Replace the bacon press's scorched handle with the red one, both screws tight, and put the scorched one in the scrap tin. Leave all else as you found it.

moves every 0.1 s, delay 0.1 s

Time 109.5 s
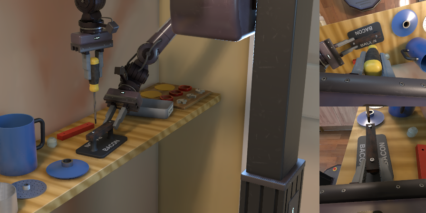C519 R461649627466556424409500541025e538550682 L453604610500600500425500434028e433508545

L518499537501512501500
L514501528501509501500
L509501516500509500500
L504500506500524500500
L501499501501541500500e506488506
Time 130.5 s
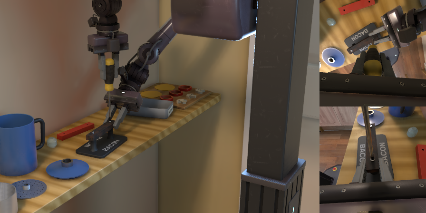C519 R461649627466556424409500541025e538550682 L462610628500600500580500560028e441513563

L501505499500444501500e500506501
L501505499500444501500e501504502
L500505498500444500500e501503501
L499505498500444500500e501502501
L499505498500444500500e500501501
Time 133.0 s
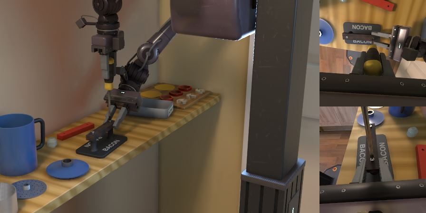C519 R461649627466556424409500541025e538550682 L462609627500600500553500585028e447496567

L500499498500555500500e504495502
L499499497501555500500e500500500
L499499498501555500500e499502500
L499499498500555500500e499503501
L500499499500555500500e501502502
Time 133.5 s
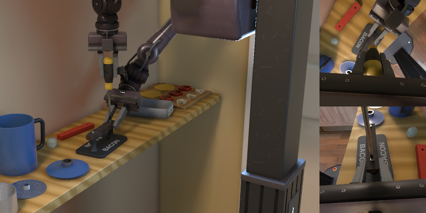C519 R461649627466556424409500541025e538550682 L461609627500600500600500497028e449492568

L500499499500555500500e502500502
L500499499500555500500e501502502
L500499499500555500500e501501502
L500499499500555500500e500502501
L500499499500555500500
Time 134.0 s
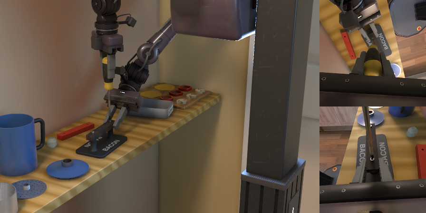C519 R461649627466556424409500541025e538550682 L461609628500600500548500412028e450492568

L500500499500551500500
L501504499500532500500
L501507498500507500500
L500506497500478500500
L500506497500456500500
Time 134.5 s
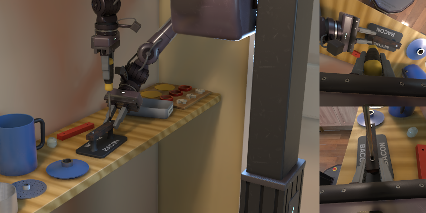C519 R462649627466556424409500541025e538550682 L461610628500600500481500402028e453490571

L500506497500446500500
L500505497500444500500
L500505497500444500500
L501505497500444500500
L501505497501444500500
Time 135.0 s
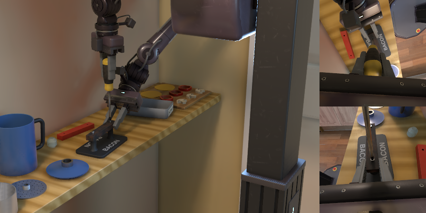C519 R461649627466556424409500541025e538550682 L461610628500600500568500427028e446498567

L501505497501443500500
L500505498500443500500
L500505498500444500500e496517498
L500505498500444500500e495515496
L501505498500443500500e496518497
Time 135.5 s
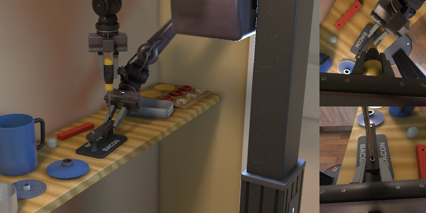C519 R461649627466556424409500541025e538550682 L462610627500600500597500522028e442507564

L501505498500443500500e496518497
L500505498500444500500e497514498
L500505498500444500500e499506500
L500505499500443500500e500504501
L500505499500444500500e500503501
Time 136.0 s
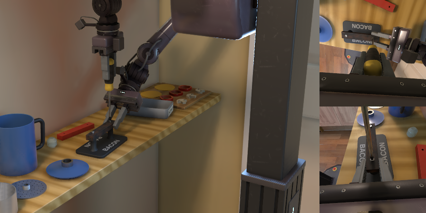C519 R461649627466556424409500541025e538550682 L462610628500600500529500596028e441513563

Re498501500 L500505499500444500500e501502502
L500506499500444500500e500504501
L499506498500444500500e500505500
Re498502499 L499506498500443500500e500506500
L499506498500443500500e500505500
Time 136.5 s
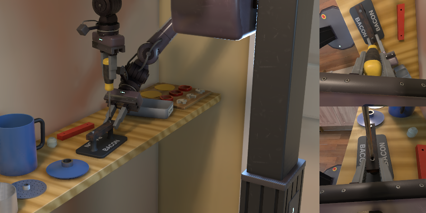C519 R461649627466556424409500541025e538550682 L462610628500600500432500573028e441513563

L499506498500444500500e500505500
L499506498500448500500e499502500
L500506498500466500500e500501501
Le500502501
L500506497
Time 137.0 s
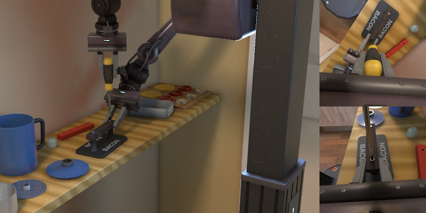C519 R461649627466556424409500541025e538550682 L461610628501600500400501492028e441512563

hold
L500505497
L500501497
L500497497500503500500
L501496498500522500500
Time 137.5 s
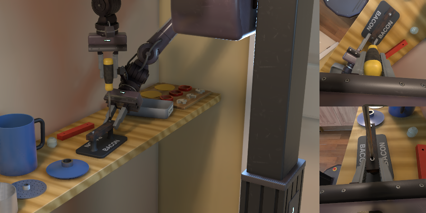C519 R461649627466556424409500541025e538550682 L461610628500600500400500490028e441512563

L502497498500543501500
L502498498501553501500
L502499498500555500500e506482505
L501499498500555500500
L501499498500555500500
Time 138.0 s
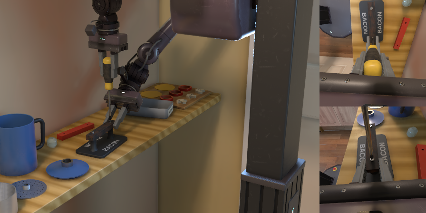C519 R461649627466556424409500541025e538550682 L462609628500600500421500561028e442506564

L501499498501555500500e508484506
L501499498501555500500
L500499497501555500500
L500499497500555500500e512483507
L500499497500554500500e510487506
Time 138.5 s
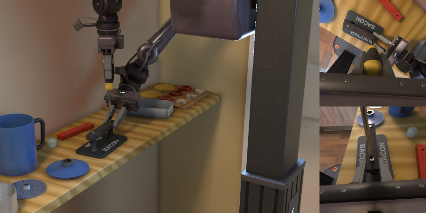C519 R461649627466556424409500541025e538550682 L462609628500600500514500599028e447497567

L500499498501554501500e506493504
L500499498501555500500e502499502
L500499498500555500500e501500501
L499499498500555500500e498505500
L499499498500555500500e498504500
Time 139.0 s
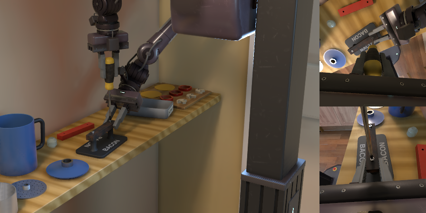C519 R461649627466556424409500541025e538550682 L462609627500600500592500538028e450492568

L500499498500555500500e500502501
L500499498501555500500e500502501
L500499499501555500500e500502501
L500499499500555500500e501501502
L500500499500555500500e502501503
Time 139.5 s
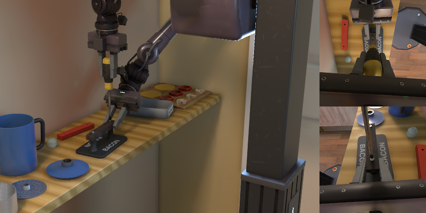C519 R461649627466556424409500541025e538550682 L461609627500600500579500439028e449493568

L500500499500555500500e501502502
L500499499500555500500
L500499499500551500500
L501503499500532500500
L501508498500507500500
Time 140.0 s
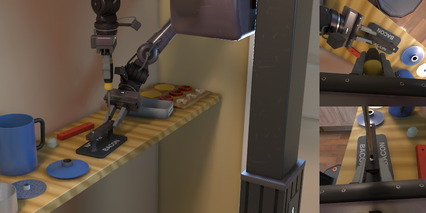C519 R461649627466556424409500541025e538550682 L461609628500600500489500401028e452490570

L500507497500479500500
L500507496500457500500
L500507497500446500500
L500506497500444500500
L500506497500444500500
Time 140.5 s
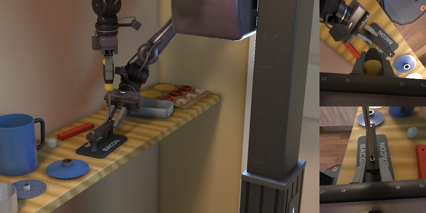C519 R461649627466556424409500541025e538550682 L461610628500600500532500405028e449494568

L501506496500444500500
L501506496500444500500
L501506497500444500500
L501506497500444499500
L501506497500444499500e495519497
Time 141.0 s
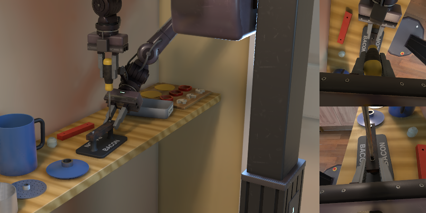C519 R461649627466556424409500541025e538550682 L461610627500600500598500480028e443504565

L501506497500444500500e495516496
L502506498500444500500e497519498
L501506498500444500500e496519497
L500506498500444499500e499511499
L500506498500444499500e500506500
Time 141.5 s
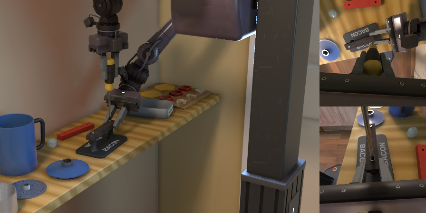C519 R461649627466556424409500541025e538550682 L462610628499600500567500574028e441512563

L501506498500445500500e500505501
Re498500499 L501506498500445500500e500507501
L500506498500444500500e501505501
L500506498500444500500e500503501
L500506498500444500500e500504501
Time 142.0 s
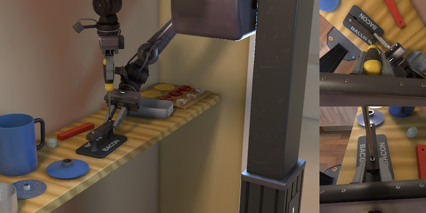C519 R461649627466556424409500541025e538550682 L462610628500600500471500596028e441513563

Re498500499 L500506498500444500500e501503502
L500506498500444500500e500504501
L499506498500444500500e501505501
L499506498500444500500e499506500
L499506497500444500500e500505500
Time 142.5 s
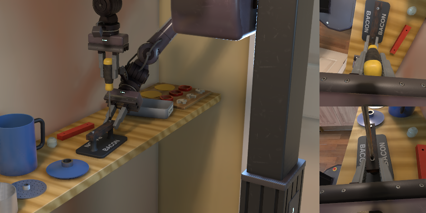C519 R461649627466556424409500541025e538550682 L462610628500600500403500523028e441513563

L499506497500448500500e498508499
L499506497500467500500
hold
L499506497500497500500
hold
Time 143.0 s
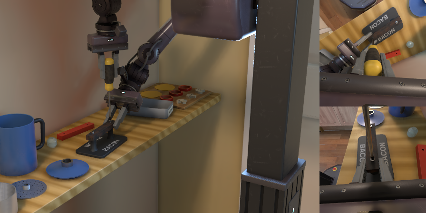C519 R461649627466556424409500541025e538550682 L461610628500600500410500456028e440515563

hold
L500504498
L501502498
L501500498
L500496498e502493502
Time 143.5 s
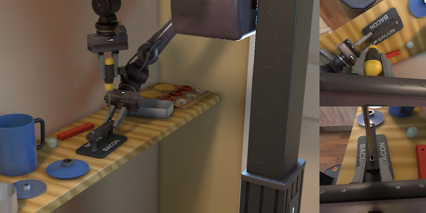C519 R461649627466556424409500541025e538550682 L461610628500600500411500455028e440515563

L500492497e501488501
R501499498501500500513 L501488497e500487499
L499489493500499500500e499490497
R501500498500500500500 L495489488500498500500
L490487478500497500500
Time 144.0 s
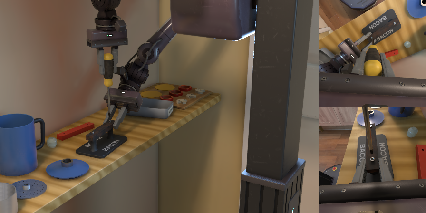C519 R461649627466556425409500541025e538550682 L461605627500600500411500454028e440509562

L485486469500495500500
R500499498 L481488461500494500500e486486465
R500499497501500500500 L478490456500494500500e488480460
R499498495502500499500 L479493455500494500500e489486457
R498498493504500498500 L479496455500494500500e491495457
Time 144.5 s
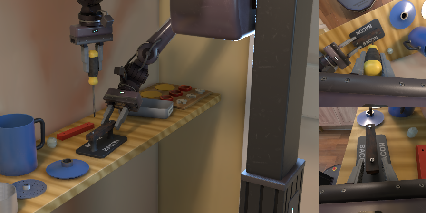C519 R461649627466557425409500541038e538550682 L451599608500600500416500445028e433502544

R496498491505500498500 L478498455500494500500e493499455
R496498489505500498500 L478500456500494500500e496500455
R495498487506500497500 L480503458499494500500e498502459
R495498488506500497500 L483505463499494500500e500504465
R496498488506500498500 L488505473500496500500e501505475
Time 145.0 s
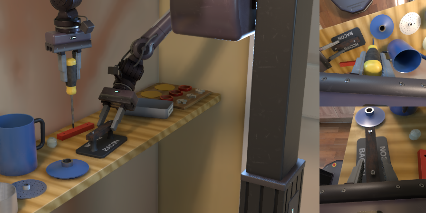C519 R458648621469565431409500541038e535548682 L439600584500600500423500436028e430501519

R496497489506500498500 L492504484500498500500e501503486
R496497490506500497500 L497502493
R497498491505500498500
R498498493504500499500 L502499500
R499499496503500499500
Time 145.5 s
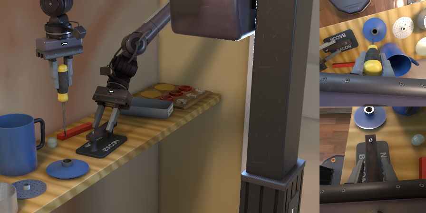C519 R456647616472573438409500541038e530546681 L436601578500600500425500434028e431502511

R501499497
hold
hold
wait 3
L501499501
hold
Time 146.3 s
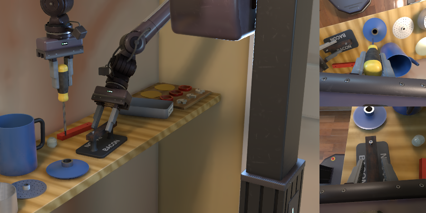C519 R456647615472575439409500541038e529545680 L436601578500600500425500434028e431502511

hold
hold
hold
R501499500499500500462
hold
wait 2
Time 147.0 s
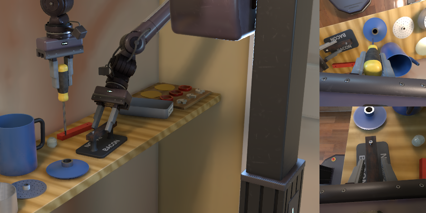C519 R456647615472574439409500541028e529545680 L436601579500600500425500434028e431502511

hold
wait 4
R501498499
R501497499
R501497500
R501497500
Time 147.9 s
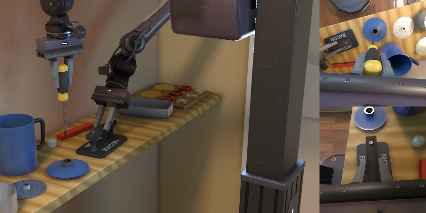C519 R456646615472574439409500541024e529545681 L436601579500600500425500434028e431502511

R501496500
R501495500
R501494500
R501493500
R501493500
